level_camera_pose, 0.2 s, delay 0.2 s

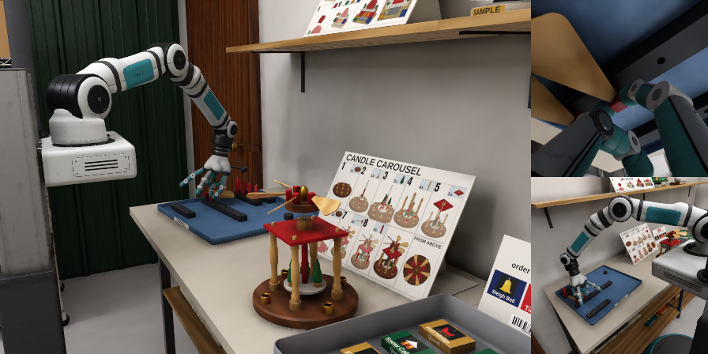R -208 457 1752, -23 96 -14, -82 -26 -51, 158, tips 0 27 97, 12 -3 146, 69 94 130, -69 95 129, -12 -3 146. Base. Camera 506, -1 22 98, 100 2 0
R448614688477596486418474449158t500500500i500500500m500500500r500500500l500500500 B500500500

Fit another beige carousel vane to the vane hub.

R452605683478597486409475467158t500500499i493501497r501500501l506500497
